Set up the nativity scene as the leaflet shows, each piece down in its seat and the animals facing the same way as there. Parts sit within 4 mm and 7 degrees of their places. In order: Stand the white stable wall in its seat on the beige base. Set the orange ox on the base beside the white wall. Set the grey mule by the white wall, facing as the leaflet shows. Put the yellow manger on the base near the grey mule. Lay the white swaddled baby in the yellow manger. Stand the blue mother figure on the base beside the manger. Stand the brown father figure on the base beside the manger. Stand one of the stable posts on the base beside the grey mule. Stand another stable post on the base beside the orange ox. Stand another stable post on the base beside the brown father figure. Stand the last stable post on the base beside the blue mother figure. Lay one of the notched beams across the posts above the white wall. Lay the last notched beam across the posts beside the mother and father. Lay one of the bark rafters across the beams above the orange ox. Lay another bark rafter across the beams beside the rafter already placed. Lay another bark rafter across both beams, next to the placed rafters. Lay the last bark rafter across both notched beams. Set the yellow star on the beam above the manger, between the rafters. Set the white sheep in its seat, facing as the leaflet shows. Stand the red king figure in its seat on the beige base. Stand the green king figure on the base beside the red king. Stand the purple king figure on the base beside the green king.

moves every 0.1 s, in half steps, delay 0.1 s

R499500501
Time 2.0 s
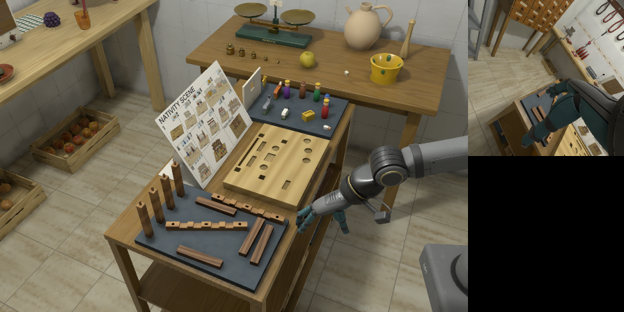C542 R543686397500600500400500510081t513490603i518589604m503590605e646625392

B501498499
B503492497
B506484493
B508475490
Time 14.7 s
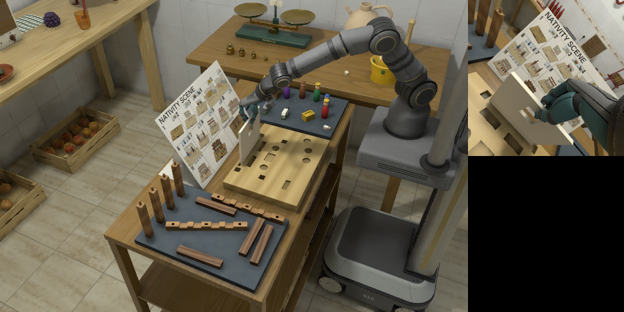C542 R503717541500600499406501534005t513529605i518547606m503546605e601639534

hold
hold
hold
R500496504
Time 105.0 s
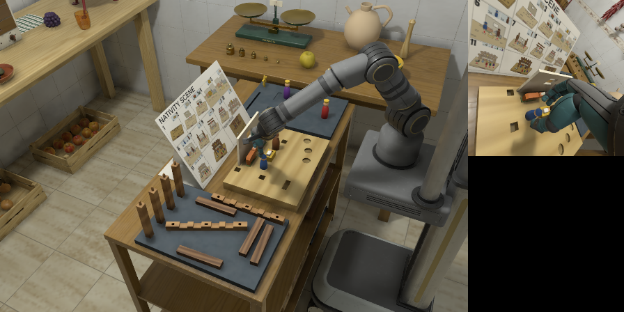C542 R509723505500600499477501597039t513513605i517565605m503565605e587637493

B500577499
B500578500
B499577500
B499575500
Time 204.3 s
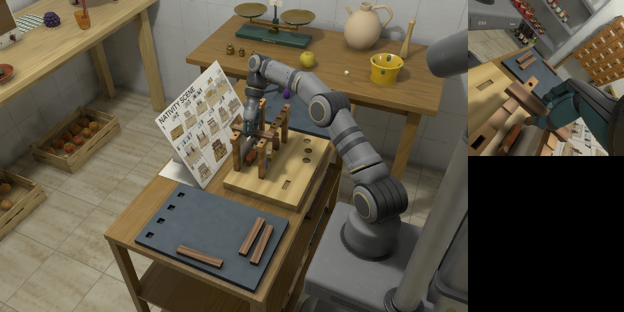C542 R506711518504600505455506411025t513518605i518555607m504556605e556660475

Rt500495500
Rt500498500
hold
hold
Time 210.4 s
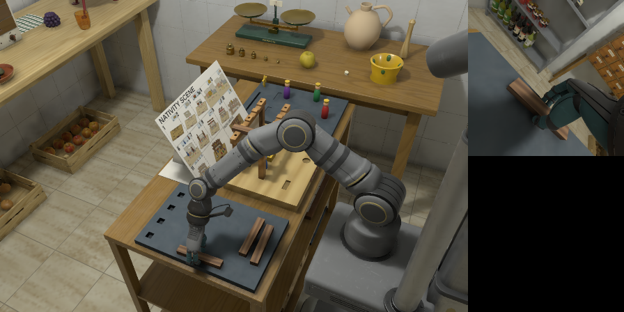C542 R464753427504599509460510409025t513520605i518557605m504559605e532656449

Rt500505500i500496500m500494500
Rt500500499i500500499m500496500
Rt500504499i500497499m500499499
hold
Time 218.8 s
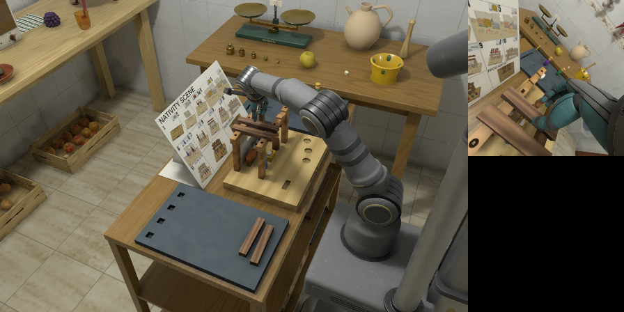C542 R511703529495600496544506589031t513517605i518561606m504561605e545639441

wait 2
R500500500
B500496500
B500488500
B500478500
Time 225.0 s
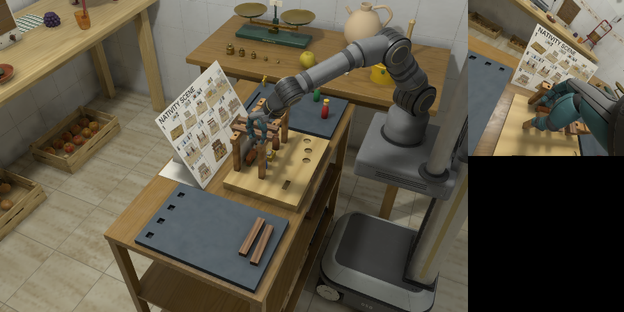C542 R508700493496599484435509575033t513517605i518562606m504562605e601639513

R472532371496474503500
R476538372496474503500
R478548376496472503500
R483560380496472503500
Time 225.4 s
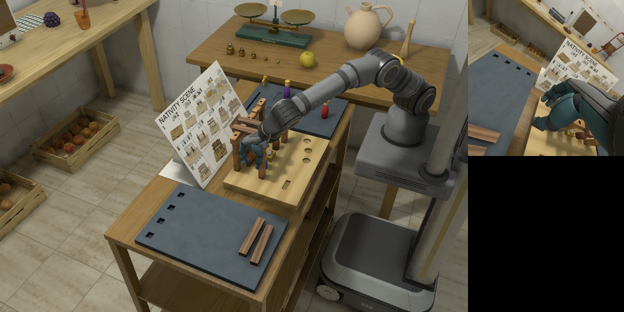C542 R503706470498598483424510564033t513517605i518562606m504562605e593649504

R487578394496472503500
R493596410497474501500
R498614432497476501500
R501624452497480501500
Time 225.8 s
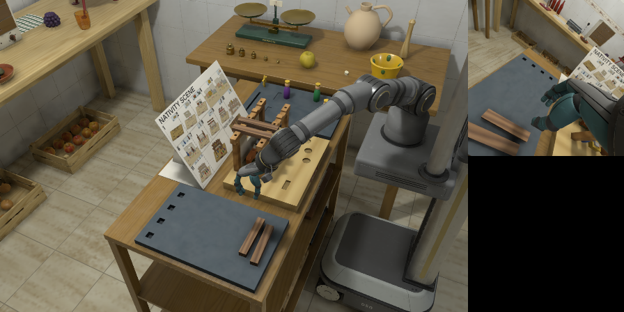C542 R501718451500598481415510551033t513517605i518562606m504562605e588665496

R504628473
R504622487497494501500
R504594497
R502560501
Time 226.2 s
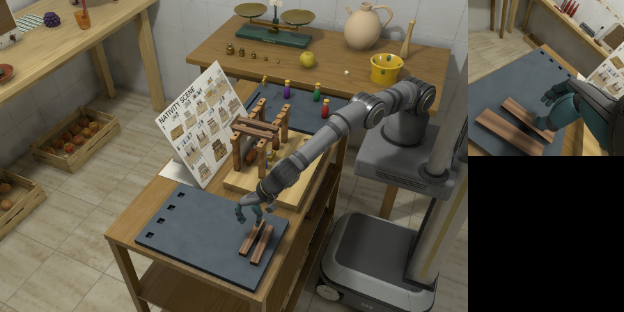C542 R502739444502598481410510543033t513517605i518562606m504562605e586676492

R501526503
hold
hold
hold
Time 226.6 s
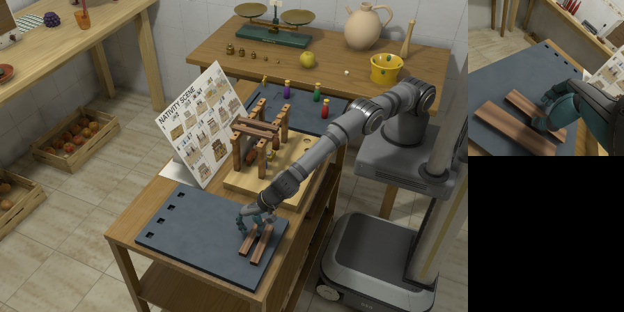C542 R502747444502598480410510543033t513517605i518562606m504562605e586679492

hold
hold
R500496504
hold
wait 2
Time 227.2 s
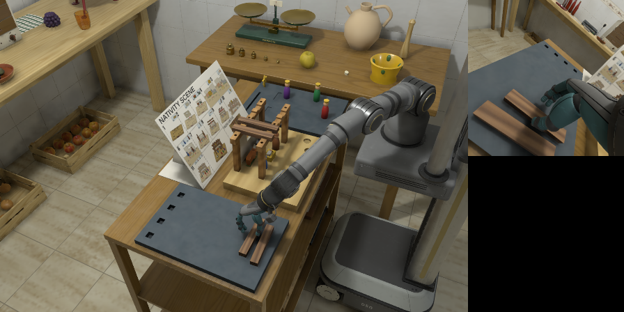C542 R502747444502598480410510543033t513517605i518562606m504562605e586679492

hold
R501506503
R502514505
R504522506
R504524506501500498500
R502522505
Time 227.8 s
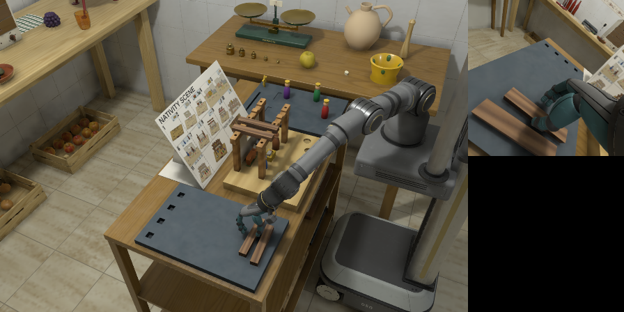C542 R502749445502598480410510543033t513517605i518562606m504562605e586679492

R501518503
R499510502
hold
hold
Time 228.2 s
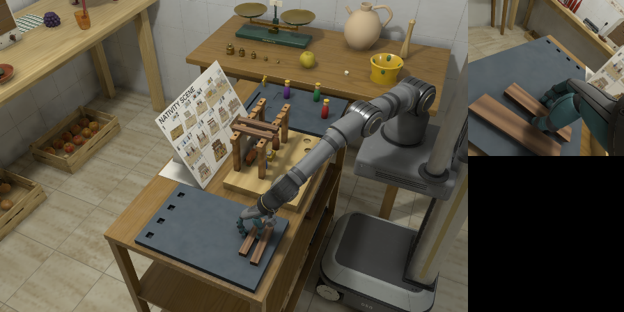C542 R502752445503598481410511543033t513517605i518562606m504562605e585681492

R501500503
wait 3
Rt500506500i500494500m500495500
R499500502
Rt500506500i500494500m500495500
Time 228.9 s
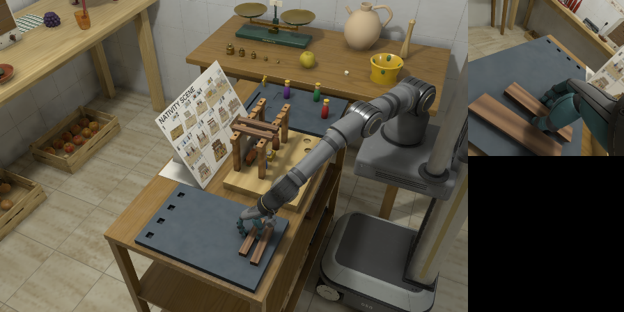C542 R502753445503598481410511543032t513517605i518561606m504562605e585682492

Rt500505500i500494500m500495500
R501490503t500500499m500495500
R502474501t500501500i500498500m500499500
R502438501t500504499i500497499
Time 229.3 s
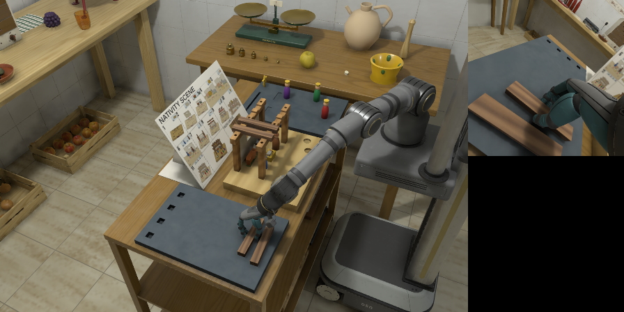C542 R502753445503598481410511543022t513521605i518555606m504556606e585682492

R501406503
R501378507500506500500t501506499m500499499
R503368512500512500500t501505499
R506366523500520500500
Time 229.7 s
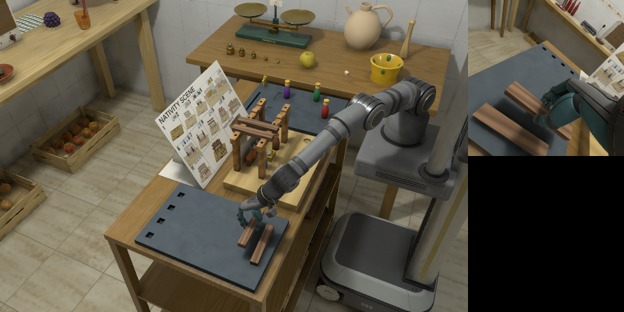C542 R502740445502598481411511544021t512522605i518555606m504556606e586674493

R508370537500528500500
R510382561500538500500
R513396582500546500500
R517416602500552500500
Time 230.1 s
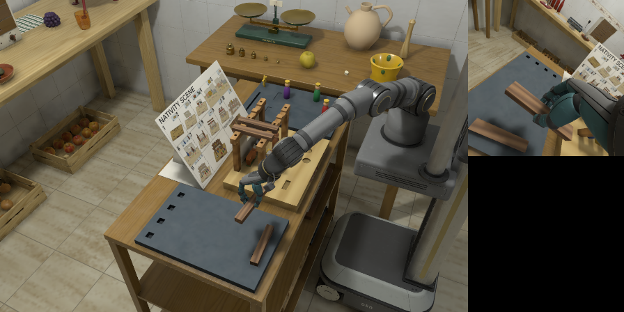C542 R503718450499598480418511556021t513522605i518555606m504556605e589664495

R519434616501554498500
R521452626501554498500
R521464630501552498500
R524474634500552500500
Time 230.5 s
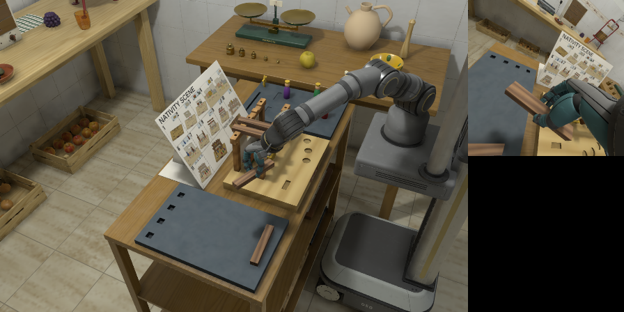C542 R506705468493598481439511578021t513522605i518555606m504556605e594652501

R522480638502552501500
R522484638503552499500
R522488638501552498500
R523492636501552498500
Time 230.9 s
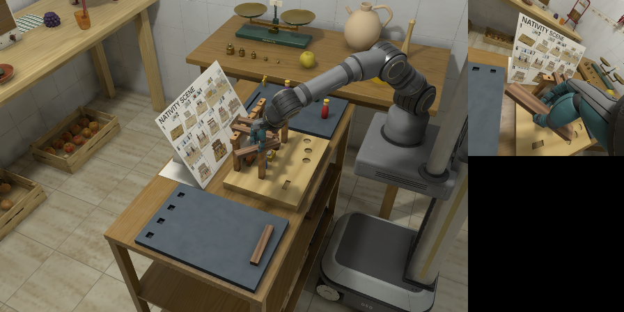C542 R509701491487598484465511593021t513522605i518555606m504556605e598643507

R521496635500552500500
R521498635500552500500
R521500635500554500500
R521502635501560498500
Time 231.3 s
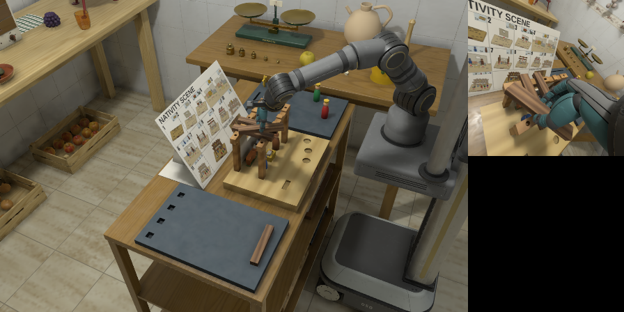C542 R513700514483598488495511599021t513522605i518555606m504556605e600639513

R522508629501564498500
R517520606503562499500
R514530580502554501500
R508532546502536501500
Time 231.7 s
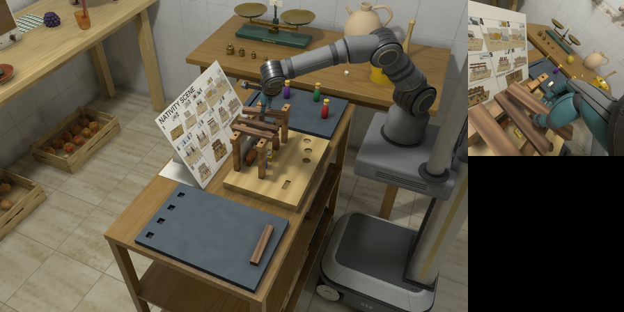C542 R516702535481598495530511595021t513522605i518555606m504556605e597640517

R503524521
R501514507
hold
hold
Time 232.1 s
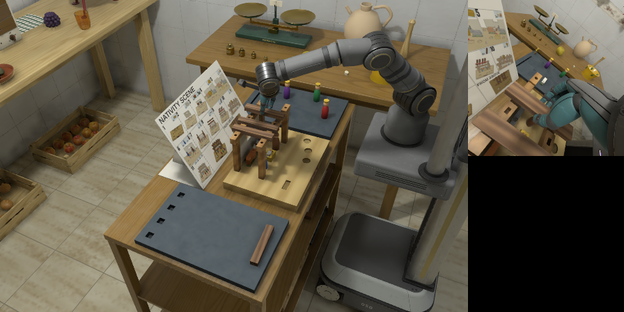C542 R517706541480598499545510589021t513522605i518555606m504556605e594642518

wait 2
R502504501
R501508503503498499500
R503510504
R503510504503498499500
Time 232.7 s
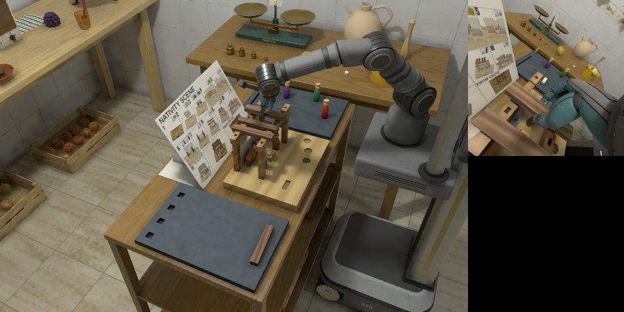C542 R517707541480598499544510589021t513522605i518555606m504556605e594642518

R503510504
R501512503
R499514502
R499514502
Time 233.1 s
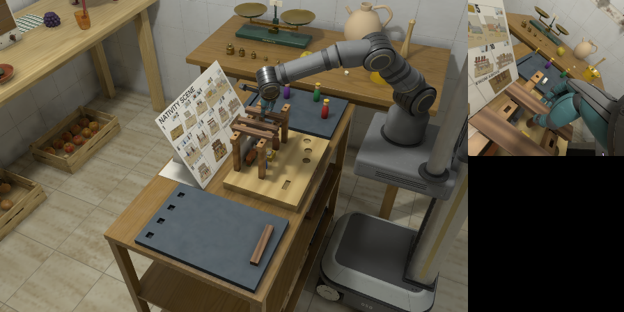C542 R517709542480598500544509590021t513522605i518555606m504556605e594643517

hold
R501504503
hold
hold
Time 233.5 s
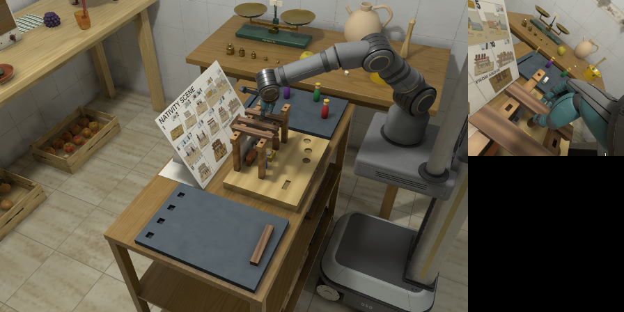C542 R517711542480598500544509590021t513522605i518555606m504556605e593643517

hold
hold
hold
R501502503
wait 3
Rt500502500i500498500
Rt500501500i500501500m500500501
Rt500499500m500501500
Rt500499500i500502500m500502500
Rt500498500i500502500m500503500
Rt500497500i500503500m500504500
Rt500493500i500509500m500507500
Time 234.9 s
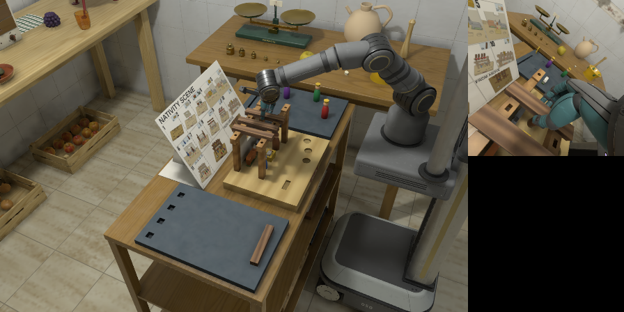C542 R517712542480598500544509590025t513520605i518557606m504558605e593643517

Rt500494500i500507500
hold
hold
hold
hold
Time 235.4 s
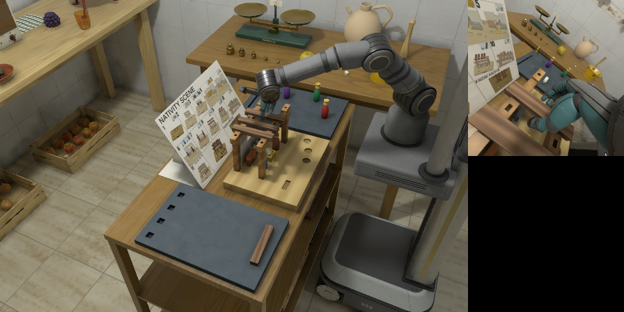C542 R517712542480598500544509590038t512514605i518565606m504565605e593643517

R502494501
R502488501
R500474500500498500500
R499458497500494500500
R497452474500478500500
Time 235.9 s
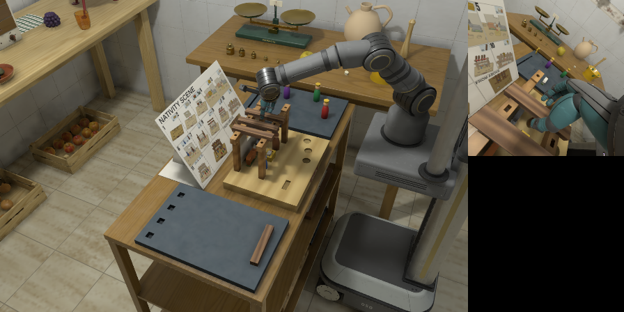C542 R517709541480598500543509590038t512514605i518565606m504565605e594643517

R496460436500456500500
R495474397500438500500
R493486374500434500500
R492492367500438500500
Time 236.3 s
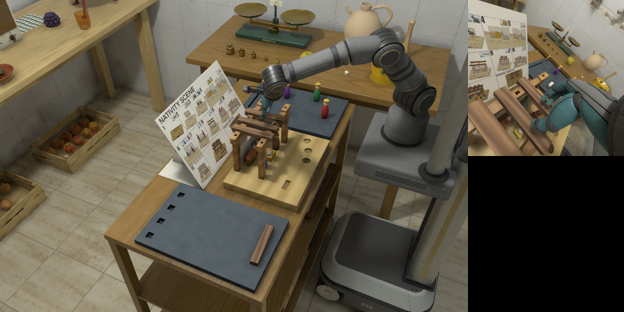C542 R517703530481598495519508598038t512514605i518565606m504565605e598639516

R491498364498442499500
R490500361498446499500
R490502361498448499500
R490504361497450501500
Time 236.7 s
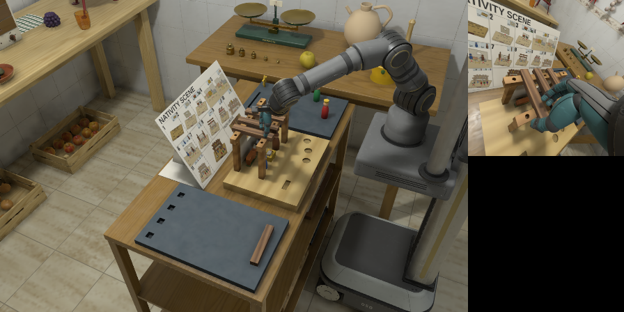C542 R515702506484598489485508599038t512514605i518565606m504565605e602638512

R490506361497450501500
R490508361497450501500
R489512363498450499500
R489518363498448499500
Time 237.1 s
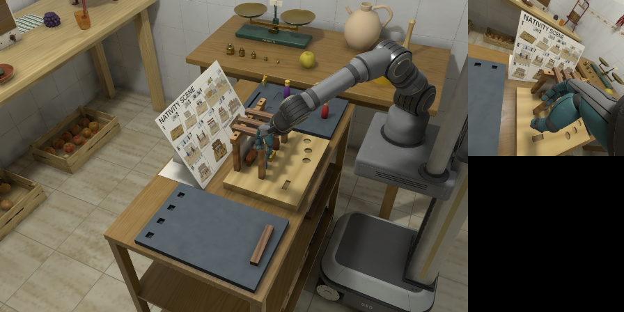C542 R513704482488598484457509590038t512514605i518565606m504565605e600642506

R490522366498448499500
R490532366497446501500
R490542370497446501500
R490560379497444501500
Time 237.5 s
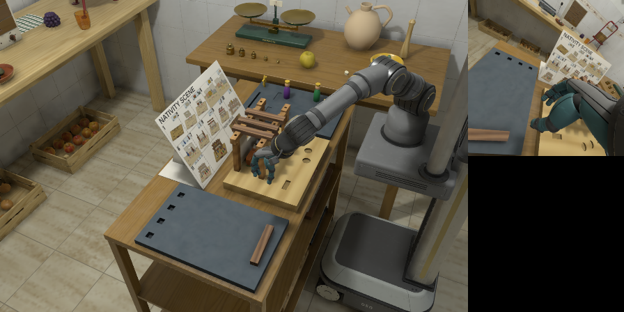C542 R512708458494598481432510572038t512514605i518565606m504565605e597650498

R492580394500446500500
R491602418500450500500
R494620444498460499500
R496630467497472501500
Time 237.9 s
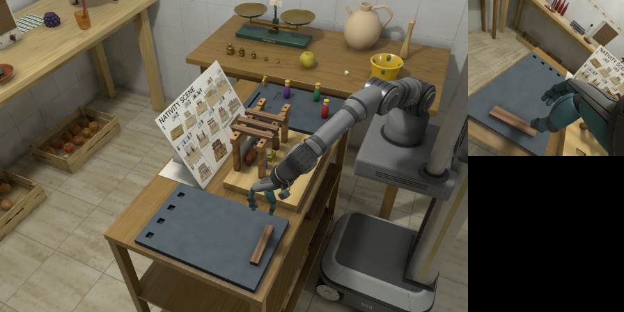C542 R510722440501598481413510548038t513514605i518565606m504565605e593662492

R498632486497484501500
R497614496
R499580502
R499544502
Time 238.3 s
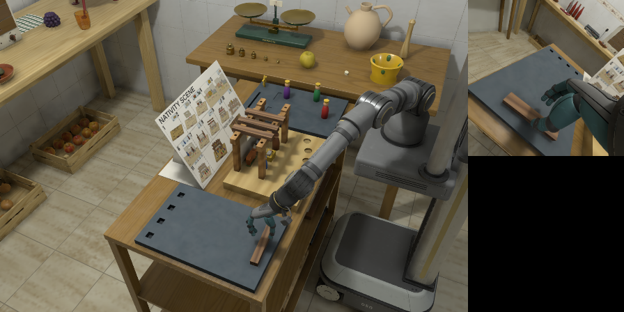C542 R510743437503598481409510539038t513514605i518565606m504565605e590672489

hold
hold
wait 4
R499496502
hold
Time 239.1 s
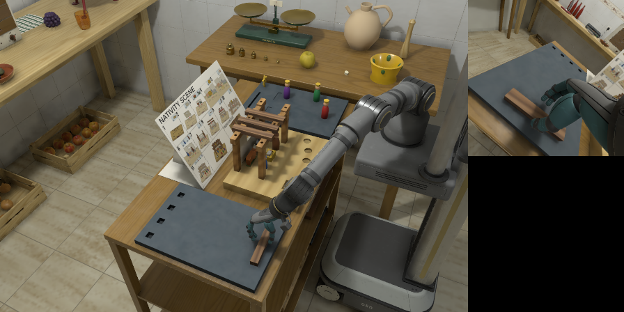C542 R510747437503598480409510539038t513514605i518565606m504565605e590674489

hold
hold
R503508504
R503518504501500498500
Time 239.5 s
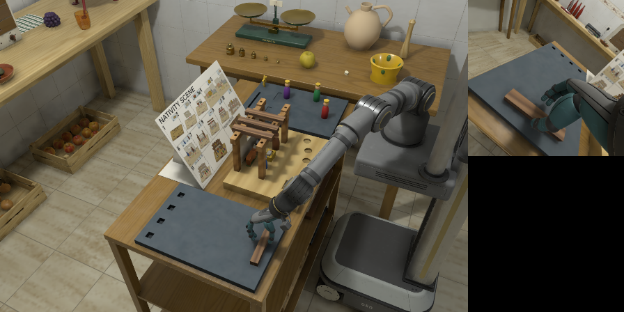C542 R510747437503598480409510539038t513514605i518565606m504565605e590675489

R503528504
R502532501
R501526503
R502514501
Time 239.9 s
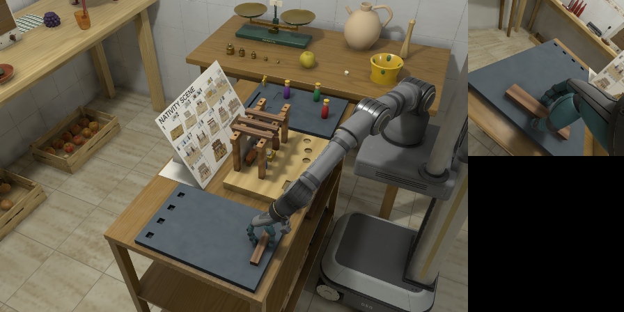C542 R510752437503598481409511539038t513514605i518565606m504565605e589677488

hold
R501500503
hold
hold
Rt500505500i499495500m500497500
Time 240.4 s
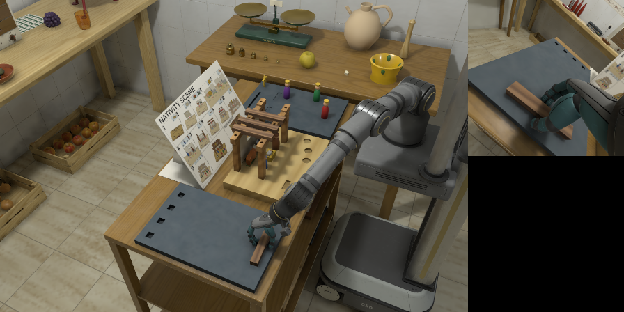C542 R510753437503598481409511539038t513514605i518565606m504565605e589678488

Rt500507500i499493500m500495500
Rt500507500m500495500
Rt500506500i500493500m500495500
Rt500506500i500493500m500495500
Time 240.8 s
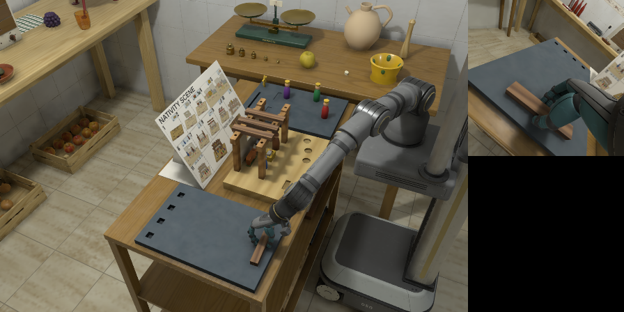C542 R510753437503598481409511539027t513520605i518558606m504560605e589678488

Rt500505500i500492500m500495500
Rt500500499i500498499m500495500
Rt500500499m500497500
Rt500506498i500494498m500500499
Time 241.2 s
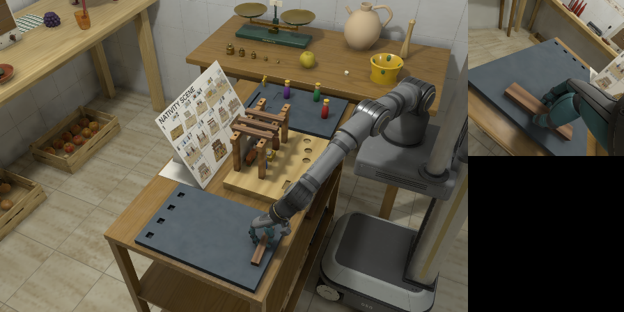C542 R510753437503598481409511539022t512520605i518555606m504555606e589678488

Rt501508499
Rt501507499
R499490502
R499474502
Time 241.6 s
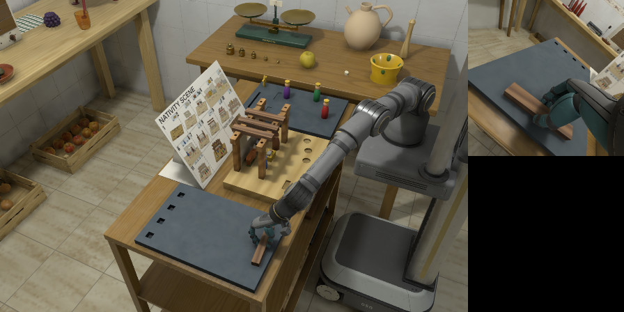C542 R510753437503598481409511539021t512521605i518554606m504556605e589678488

R499438502
R501404503
R503376508500506500500
R504366515500512500500
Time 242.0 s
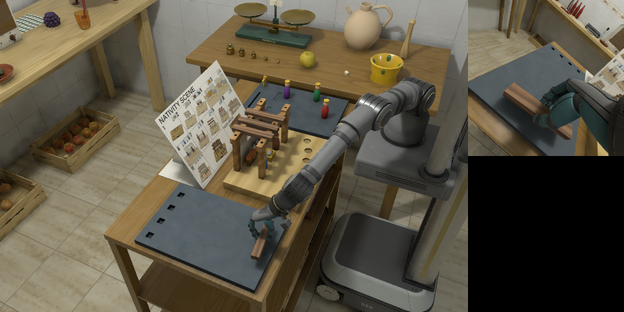C542 R510742437503598480409511539021t512521605i518554606m504556605e590673489

R505366531500522500500
R506370547501530498500
R508386571501540498500
R511400592500546500500
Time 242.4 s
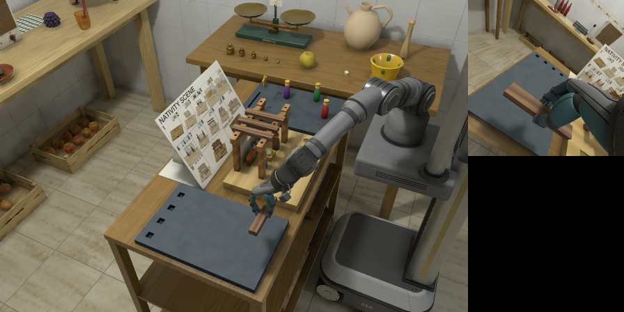C542 R511720442501598480415511551021t512521605i518554606m504556605e593662492

R512422613500550500500
R515438625500550500500
R513454633501550498500
R514464636501548498500
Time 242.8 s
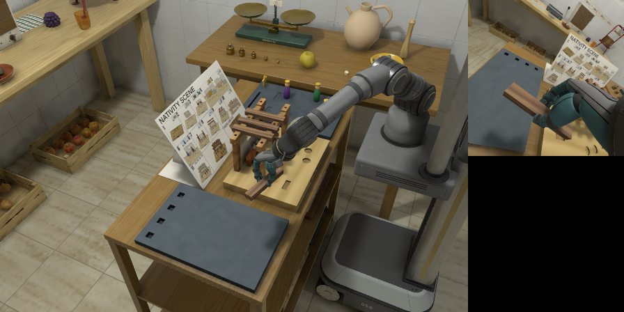C542 R513707460495598480432511573021t512521605i518554606m504556605e597650498

R514474640503548499500
R516480641502546501500
R515486643502546501500
R514488640500546500500
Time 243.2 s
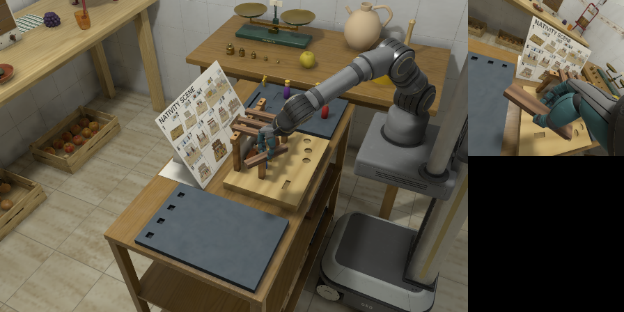C542 R515702483489598483455511588021t512521605i518554606m504556605e602641506

R515490639501546498500
R515492639501546498500
R514494640501546498500
R516498641500548500500
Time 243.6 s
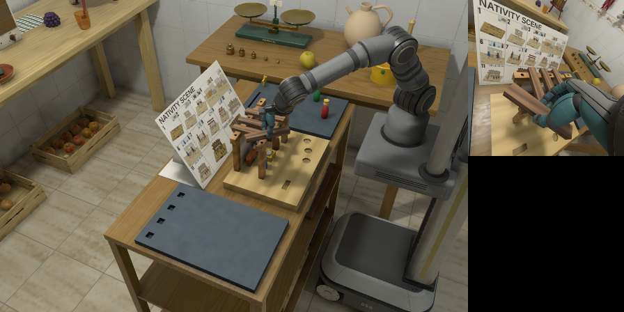C542 R517701507485598486480511597021t512521605i518554606m504556605e605636512

R516500641500550500500
R515500639502552501500
R515504639503554499500
R515508634503558499500
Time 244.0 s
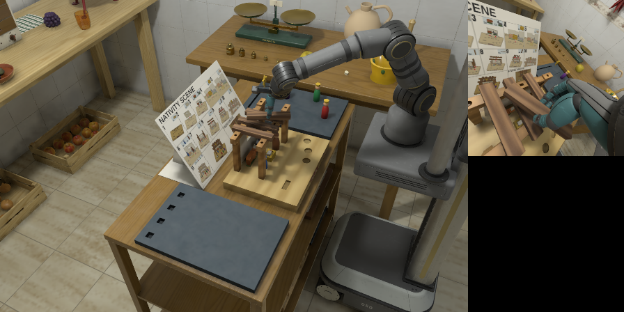C542 R520700531482598491509511599021t512521605i518554606m504556605e605635518

R513520615500558500500
R509530587500552500500
R505532549500534500500
R502526523
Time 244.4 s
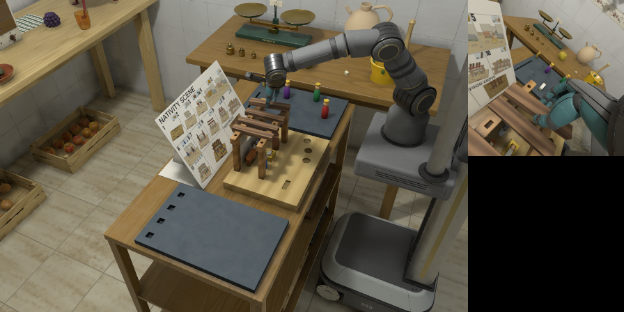C542 R522704549480598498540510591021t512521605i518554606m504556605e600637521

R501514507500506500500
R501506503
hold
hold
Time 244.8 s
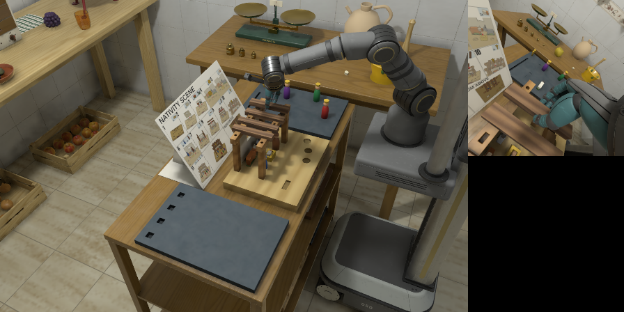C542 R522707551480598499545510589021t512521605i518554606m504556605e597639521

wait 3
R500500500
hold
hold
R503504504503502499500
R504506506505504498500
R504508506507504499500
